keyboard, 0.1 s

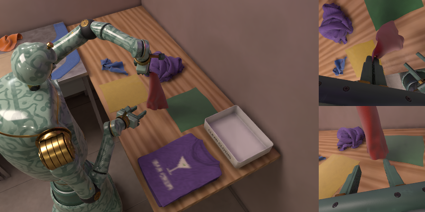R -135 1018 828, 52 34 78, 84 -1 -55, 49. L -87 851 935, 7 94 34, -20 35 -92, 2. Base. Camera 1984, -3 77 64, 100 3 0

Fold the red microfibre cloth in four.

R> d1 L> w1 q1 x2
